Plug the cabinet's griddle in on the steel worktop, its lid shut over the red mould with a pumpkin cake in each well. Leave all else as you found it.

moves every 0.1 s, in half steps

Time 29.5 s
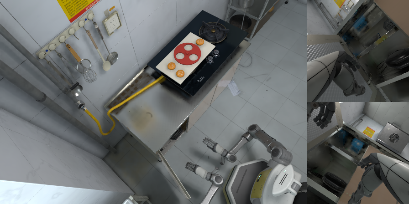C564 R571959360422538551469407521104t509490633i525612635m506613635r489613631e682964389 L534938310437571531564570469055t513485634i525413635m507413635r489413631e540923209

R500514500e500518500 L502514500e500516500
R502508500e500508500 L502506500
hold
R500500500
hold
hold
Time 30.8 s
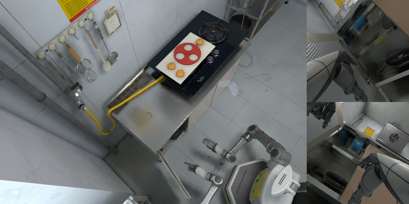C564 R571961360422537551469407521104t509490633i525612635m506613635r489613631e682966389 L534940310437571531564570469069t509506634i517391635m506452591r488455591e539925209

Lr501502482
Lm500500495r500500494
Rt500501500i500499500m500499500r500499500 L498500500t500497500i500501500
R482502507502502502500t501504501i500496501m500495500r500495500 L485506511510492495500t501493501i500505501
R459504515504504504500t501507500i500493500m500492500r500492500 L470514524519484489500t501491501i500508501
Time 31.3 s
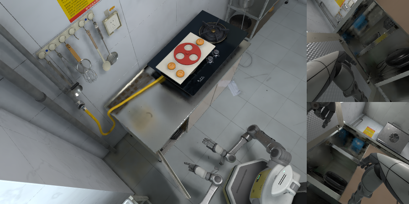C564 R570962361422537551469407520103t509492633i525611635m506611635r489612631e681966389 L532940311437571532565570472068t509506633i516390635m507453581r489457572e540926210

R445506520504506504500t501509500i500491500m500490500r500490500 L460520531523480484500t502490500i500509500
R445508520504506504500t502510500i500490500m500490500r500490500 L458522533525478484500t502490500i500510500e511534535
R445508520502504506500t502510500i500490500m500489500r500490500 L458520533527478484500t502490500i500510500e511530539
R445508520502504506500t502511500i500489500m500489500r500489500 L458520533525478484500t502490500i500510500e513532539
R445506520504506504500t500505500i500498500m500499500r500495500 L458520533525478484500t502489500i500511500e515534541
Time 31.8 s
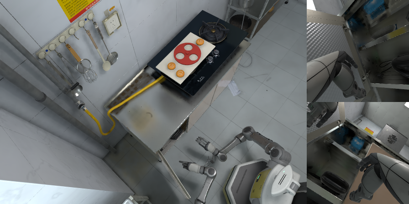C564 R555964366424531556475405518071t511507634i525594636m506595635r489595631e670967385 L521946320442573536578562502045t512491634i516406635m507453581r489457572e543935220

R445506518504506504500t501523499i499489500m500494500r500495500 L458520533525478484500t501496500i500506500e517532541
R445506518502504504500t500501500i500498500m500498500r500499500 L458518533525478484500t501489499i501512499m500500498r500499499e517530543
R445506520502504504500t500507500i500495500m500496500r500498500 L458518533525478484500t500502500i500501500m500500499e517526545
R445506520504504504500t499492500i501502500r500499500 L458520533525478486500t500499500i500502500e517524545
R445506520504504504500m500499500 L458520533525478486500t500498500i500505500e519522545
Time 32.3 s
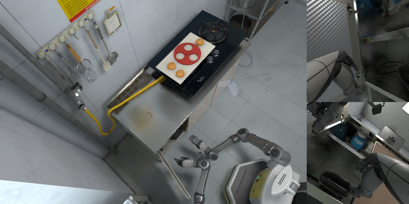C564 R539966372425526561479403516057t513516634i525588636m506591635r489591631e657965381 L509952330445572541583546532033t513484634i517416635m507453579r489456571e547943231

R447508520502506504500 L458522533525478484500t502474495i503528494m500500498r500500498e519520547
R445506518502506504500 L456522531527478484500t500501500i500499500m500500501r500500501e520516549
R445506518504504504500 L452524532527478484500t499504501i499493501e520514549
R447506520504504504500 L450526532525478486500t498513502i498484503e520510551
R465504513 L444532532525478486500e520504553
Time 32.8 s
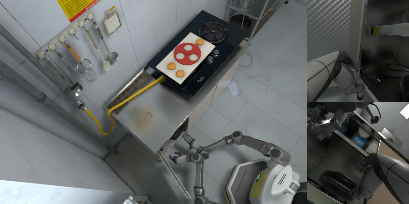C564 R524968378428521566484402513061t512512634i525590636m506590635r489591631e643962373 L497960339446570547579522557028t513480634i517419635m507453580r489456571e552947244

L436536531525478486500e518498555
R500498500500500500500 L432540529523480484500
L434542527521482486500
L455526517516488493500
hold
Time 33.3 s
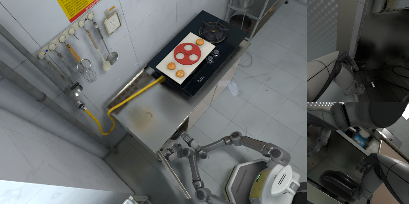C564 R522968378428520566484402513061t512512634i525590636m506590635r489591631e641962372 L480970346446567551569500572031t513482634i516417636m507453580r489456572e556945258

L498498500
L500498500500500500500
hold
R500498500
R485502513 L488506505500506500500
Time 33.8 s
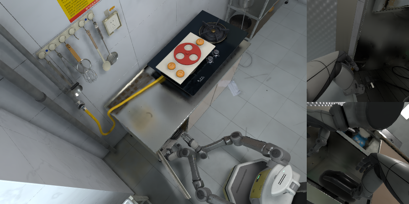C564 R523968378428520566484402513061t512512634i525590636m506590635r489591631e641962373 L480970346446567551569500573031t513482634i516417636m507453580r489456572e556945258

R466506529 L475520512500512500500
R460508535 L473526518500510500500
R464508535 L478524522
R464508533 L477524520
R466508531 L479524520i500498500
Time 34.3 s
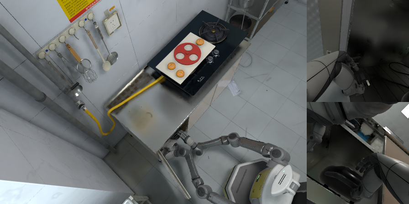C564 R513971387428520566485402513062t512512634i525590636m506590635r489591631e633958368 L474977351450567554573500568031t513482634i516417636m507453580r489456572e558943264

R477504520 L487516513
hold
L500498500
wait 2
Li499499499
hold
R500496500 L502496498
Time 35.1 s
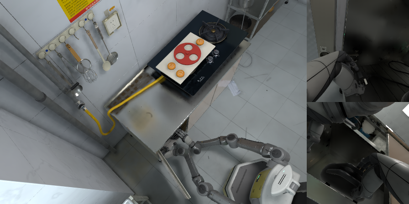C564 R510972390428520566484402513062t512512634i525590636m506590635r489591631e630956366 L472979353449567554573500568031t513482634i516417635m507453580r489456572e560942268

hold
Li500498500
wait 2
Rt500503500i500497500m500497500r500497500 Lt500498500i500501500
Rt501507500i500494500m500494500r500494500 Lt501494500i500505500
Rt502510500i500491500m500491500r500491500 Lt501491500i500509500
Rt502511500i500490500m500489500r500489500 Lt502489500i500511500
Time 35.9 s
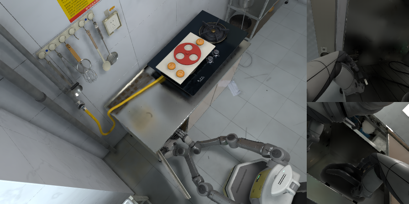C564 R510972390428520566484402513050t513518634i525584636m506584635r489585631e630956366 L472979353449567554573500568024t514477634i516422635m507453580r489456572e559942267

Rt502510501i500489500m500489500r500489500 Lt501490500i500511500
Rt499497500i500489500m500489500r500489500 Lt502491500i501510500
Rt500504499i499496499m500498499r500495500 Lt500498499i501503499
Rt503530491i498486495m500492496 Lt502479493i504521492m500500498r500500498
Rt507552479i497476491m500488495 Lt505459480i508539479m500500496r500500497
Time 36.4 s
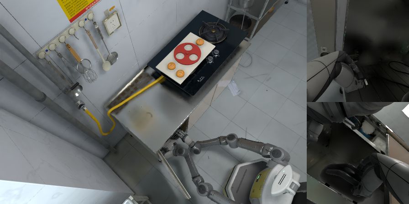C564 R510972390428520566485402513039t514522634i525575635m506577635r489572631e630956366 L472979353449567554573500568009t516468634i517432634m507453580r489456571e559942267

Rt508556472i497470488m500483493 Lt508448468i510548467r500500497
Rt507552474i497468487m499481493 L506488496t508449469m500500497r500500497
Rt506548476i497465486m499477491r500498500 L517468489t507450469i511549467m500500497r500500497e484500475
Rt505545477m499476491r500490497 L531454480502500502500t506455473i512554465m500500497r500500497
Rt505545478i498464486r500489496 L546450469506500506500t505462477i513559463m500500497r500499497
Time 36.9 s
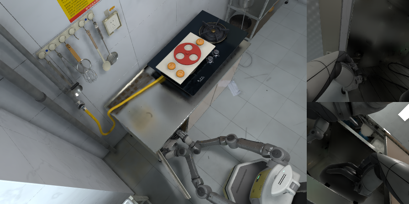C564 R510971389426515566488401509027t516531632i519577635m505571633r489573632e629956365 L475974351449566555573500568001t518455630i516423635m507453574r489456566e557943261

Rt505545477i503466487m501489496r500488496 L561454457509502509500t504465479i514561462m500500497r500499497
Rt505546476m501494498 L574462448513502511500t503466479i514562462m500500497r500499497e496546416
R499496508487504491500t504545476i503466487 L582468444517502513500t503465479m500500497r500499497e504548415
R495482510483504485500t504545477 L586472442517502515500t503465478m500500497r500499497e520556422
R495468510481504481500t504545477i503465486 L584468442517504517500t503465478m500499497r500499498e535564431
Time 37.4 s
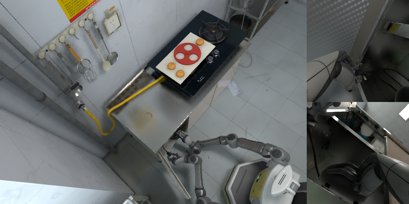C564 R510969388426517565486402511025t516531632i519576634m506568632r489572631e630955367 L496963337444554563574500567001t518456630i515423634m507453570r489454561e557955240

R498460506480504479500t503545477 L580462444517504517500t503465479e536556437
R506460496480500479500t503545477i502463486 L574450448515506517500t503465479m500499499e538552445
R520456476480496479500t503546476i503463485e539504539 L565432453511510519500t503465479e529536452
R535454455481492481500t503546476 L549418460508514522500t502465479e505510456
R540454447482488479500t502546476i497465486 L534404471504516522500t502465479e481484461
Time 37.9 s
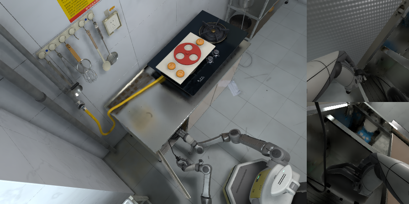C564 R513960385427532560474405520025t515531632i523576635m506568633r489571631e638955377 L514947325442537573579505561002t518456630i515423634m507452568r489454560e564966225

R538454449482486479500t502545477 L522398478500518522500t502465479i514561462e470470468
R535450453482486477500t502545477 L515396483498518522500t502465479i514561461e464460471
R533444457486486477500t502545477i490476492m499497500 L513396483497518520500t502465479e462454473
R531440462488484479500t502545476i488478492m500499501r500492498 L513392483499518520500t501465479e462452473
R528440466488484479500t502545476i489476491m500500501 L511394483497518520500t501465479i513561462e462450473
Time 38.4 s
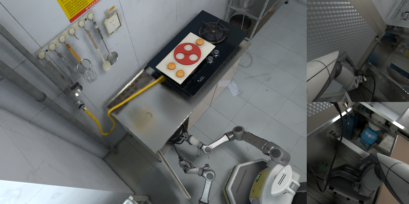C564 R521950373427551546456414527020t516532632i529572634m506563630r489567629e646955384 L518920320449528581586522547003t518457631i516424634m507452568r489454560e554955217

R524440468488484479500t502544477r500496499 L511394483498518522500t501465479e464446471
R520440472488484479500t502544477i494471489m500501502r500499500 L511394483498518522500t501465479e466442470
R518438475488484479500t506545476m500497500 L511394485497518520500t501465479e468438468
R515440479488486479500t506545476r500498500 L511394483497518520500t501465479e470436468
R511440483488488479500t506545475m501496499r500498500 L513394483497518520500t501465479e471432466
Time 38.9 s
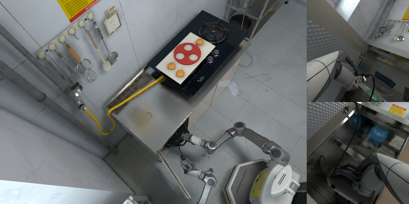C564 R525938367433568531438426527021t516532632i523574634m505564630r488566629e646947391 L521891316458523588586540531003t518456631i516424634m507451568r489454560e545938210

R507440487490488477500t506545475r500499500 L511394483497516520500t501465479e476432470
R503440492490490477500t506546475r500501501 L509390483495514520500t500465479e478428474
R501444492490490477500t506545476i500469489 L505392484493510519500t500465479e478424478
R499440492490490475500t506545476r501499501 L503394486493502519500t500465479i513561461e479418487
R498438494488488475500t506545476m500497500r500497500 L501392486491496519500t500465479e482414497
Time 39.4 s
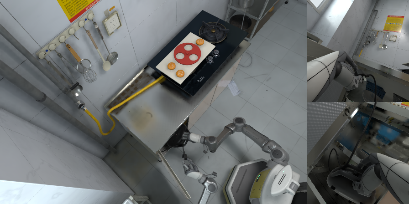C564 R525927365446582520422443525020t516532632i529573634m506563630r489567629e640931397 L523863312463522590580556519003t518457631i516424634m507451568r489454560e538916203

R494442494488488477500t506546475i493471488r500497500 L497390484489492517500t500465479e486408503
R496446494490488479500t506545475 L495392484487488515500t500465480e488406507
R503446490490490479500t506545475i491471488 L493392486487482517500t499465480e491406515
R521450482491492481500t507545476 L493394488485480517500t499466480
R546454471493496488500t507545476i493469488 L493390486485480517500t499465480
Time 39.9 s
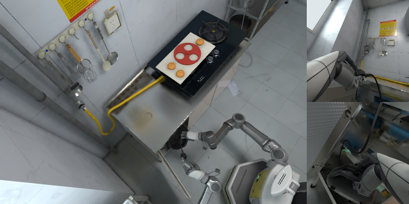C564 R526918362463592510410462521020t516533631i524574634m505563630r489566629e635916399 L520835309448527581568570520003t518457631i516424634m507451568r489454560e535890206

R564460463497498492500t507544476i498469488 L493392486485480517500t499465480e505414520
R565464461500500494500t507544476r500500501 L491392487487480517500t499465480i512561461e510418521
R566466463498500494500t506544476r500500501 L493392486487480517500t499465480e512424523
R565468461498500494500t506543477i495469488r500496499 L491396489487480515500t499465480e514426525
R565466461500500494500t506542478 L491394489485480517500t498465480e518428525
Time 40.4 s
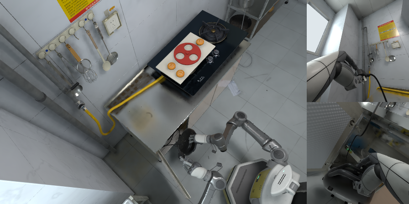C564 R543912353469595507408468522018t516535630i529573634m506564630r489569631e637912401 L516806305431529566554582520003t518457631i517424634m507451568r489454560e538867212

R565466461500500496500t505542477i493471489r500497499 L491394487485480517500t498465480e520432525
R556466468500500498500t505541478r500496499 L495410488489482515500t498465480e518446521
R531474484t505541478 L500448494t498465480
Rt505541479 L500486498500498504500t498466480i511561460
Rt505541478r500497499 Lt498466480
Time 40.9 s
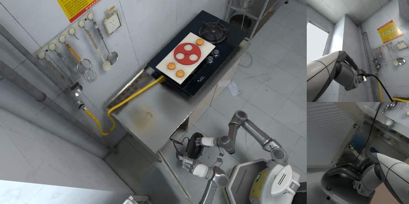C564 R554909347473596506406473522017t517536630i525574634m505564631r488570631e637910402 L514789302421528555544588518003t518457631i517424634m507451568r489454560e542855216

Rt505541478 Lt498466480
R504484498t505541478 Lt498466480
Rt505540478 Lt498466480
Rt505540478 L506498498t498466480
Rt505540478 Lt498466480
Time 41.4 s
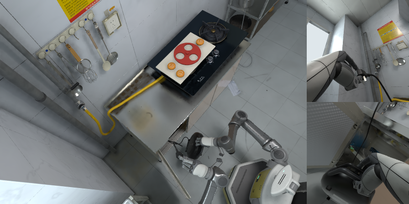C564 R553909347473596506407472522017t517536630i525574634m505564631r488570631e637910402 L514789302421527555543588519003t518457631i517424634m507451568r489454560e542855215

Rt505540478 L506496498t498466480
Rt505540478 Lt498466480
Rt505540479 Lt498466480
Rt505540479 Lt498466480
Rt505540479 Lt498466480
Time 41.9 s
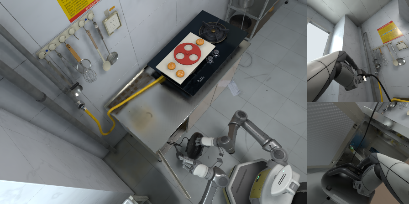C564 R553909347473596506407472522017t517536630i525574634m505565631r488570631e637910402 L514789302421527555543588519003t518457631i517424634m507451568r489454560e542855215

Rt505540479 Lt498466480
Rt504540479 Lt498466481
Rt504540479 Lt498466481
Rt504540479 Lt498466481
Rt504540479 Lt498466480
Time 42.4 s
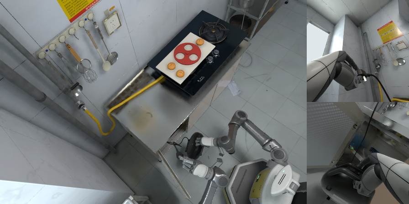C564 R553909347473596506407472522017t517536630i525574634m505564631r488570631e637910402 L514789302421527555543588519003t518457631i517424634m507451568r489454560e542855215

Rt504540479 Lt498465480
Rt504540479 Lt498465480
Rt504540479 Lt498465480
Rt504540479 Lt498465480
Rt504540479 Lt498465480
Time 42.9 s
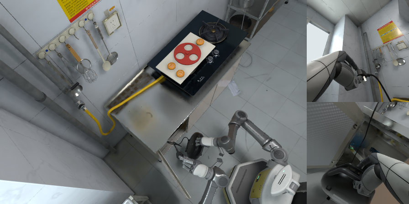C564 R553909347473596506407472522017t517536630i525574634m505564631r488570631e637910402 L514789302421527555543588519003t518457631i517424634m507451568r489454560e542855215

Rt504540479 Lt498465480
Rt504540479 Lt498465480
Rt504540479 Lt498465480
R502484500t504540479 L504494500t498465480
R502480500t504540479e502484502 L504490500t498465480e498496502
R504472498t505541478e502478502 L504482498t498465480e498488502
R504464498t505541478e500474502 L504474498t498465480e498482502
R504458500t505541478e500468500 L504468498t498465480e498476502
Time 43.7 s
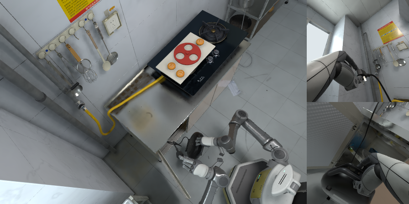C564 R553906346473596506407472522017t517536630i525574634m505565631r488570631e637906402 L514786302421527555543588519003t518457631i517424634m507451568r489454560e542852216

R504450500t505541478e500462500 L504462498t498465480e498468502
R504444500t505540478e500456500 L504454498t498465480e498462502
R502440498t505540478e498452500 L502448498t498465480e500458504
R502436500t505541478e496450500 L504446500t498465480e500456506
R504438500t505541478e498452500 L504450498t498465480e500458504
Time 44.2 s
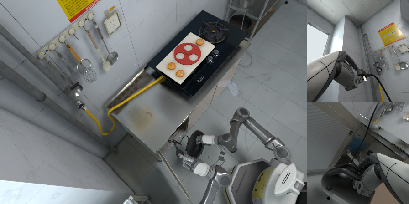C564 R553894347473596506406472522017t517536630i525574634m505565631r488570631e637894402 L514774302421527555543588519003t518457631i517424634m507451568r489454560e542841216

R504444500t505540478e500456500 L504454498t498465480e498462502
R504446498t505540478e500454500 L504454498t498465480e498462504
R504444498t505540478e500454500 L504454498t498465480e498460504
R504444500t505541478e500454500 L504454498t498465480e498460502
R502444500t505541478e500454500 L504452498t498465480e498460502
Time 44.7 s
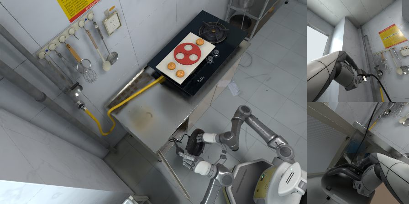C564 R553882347473596506407472522017t517536630i525574634m505565631r488570631e637883402 L514762302421527555543588519003t518457631i517424634m507451568r489454560e542829216

R504444500t505540478e498454500 L504452498t498465480e498460502
R504444498t505540478e500456500 L504454498t498465480e498460502
R504444498t505540478e500454500 L504454498t498465480e498460502
R504442498t505541478e500452500 L504452498t498465480e498460502
R504440500t505541478e498452500 L504450498t498466480e498458504
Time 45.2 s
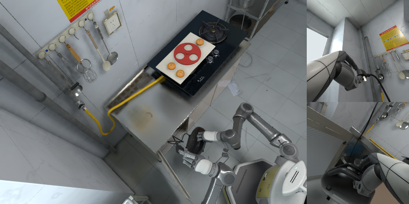C564 R553870347473596506406472522017t517536630i525574634m505565631r488570631e637871402 L514750302421527555543588519003t518457631i517424634m507451568r489454560e542817216

R504442500t505540478e500454500 L506454498t498466480e498460502
R504444500t505540478e500454500 L506454498t498465480e498460502
R504442498t505540478e498454500 L504452498t498465480e498460504
R504444498t505541478e498454500 L504454500t498465480e498460504
R504444498t505541478e500454500 L504454498t498466480e498460502
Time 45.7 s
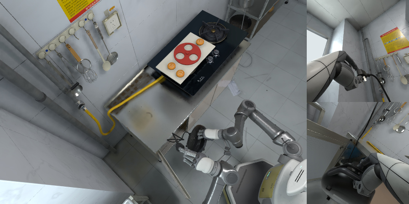C564 R553858347473596506407472522017t517536630i525574634m505565631r488570631e637859402 L514738302421527555543588519003t518457631i517424634m507451568r489454560e542805216

R504444500t505540478e500454500 L504452498t498466480e498460502
R504442500t505540478e500452500 L504452498t498465480e498460504
R504444500t505540478e500454500 L506452498t498465481e498460504
R504444498t505541478e498454500 L504454498t498466481e498460502
R504444498t505541478e498456500 L504456498t498465480e498460502
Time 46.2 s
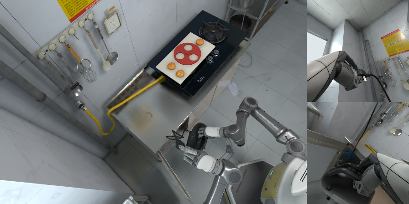C564 R553846347473596506407472522017t517536630i525574634m505565631r488570631e637847402 L514726302421527555543588519003t518457631i517424634m507451568r489454560e542793216

R504444498t505540478e500454500 L504454498t498465480e498460502
R504440500t505540478e500452500 L506450498t498465480e498458504
R504440500t505540478e498450500 L506450498t498465480e498458504
R504442498t505541478e498452500 L506452498t498465480e498458504
R504444498t505540478e500454500 L504452498t498465480e498460502
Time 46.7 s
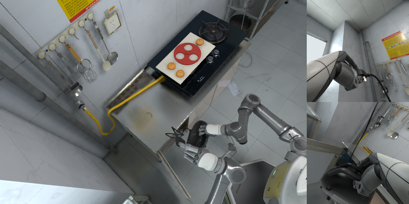C564 R553834347473596506407472522017t517536630i525574634m505565631r488570631e637835402 L514714302421527555543588519003t518457631i517424634m507451568r489454560e542781216

R504444498t505540478e500454500 L504454498t498465480e498460502
R504448500t505540478e500456500 L504458498t498465480e498462502
R504454500t505541478e502462500 L504464498t498465480e496466500
R504462498t505540478e502468500 L504472498t498465480e496474500
R504468498t505540478 L506478498t498465480e498484502
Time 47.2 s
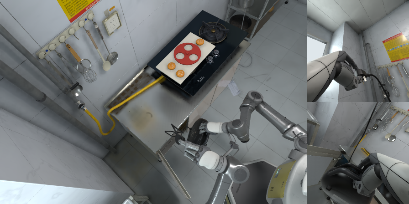C564 R553824347473596506407472522017t517536630i524574634m505565631r488570631e637824402 L514705302421527555543588519003t518457631i517424634m507451568r489454560e542770215

R504476498t505540478 L504486498t498465480e498494504
Rt505540478 Lt498465480
Rt505540478 Lt498465480
Rt505540478 Lt498465480
Rt505540478 L506494498t498465480
Rt505540478 Lt498465480
